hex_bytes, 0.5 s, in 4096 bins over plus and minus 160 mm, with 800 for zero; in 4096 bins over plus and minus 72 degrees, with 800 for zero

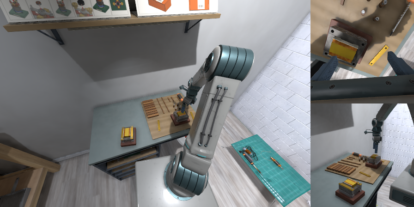R 246 614 530, -1 100 0, 69 0 72, 106. Base. Camera 748, 0 73 68, 100 0 0

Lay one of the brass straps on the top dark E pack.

6D89178C58007F85C8096800800800
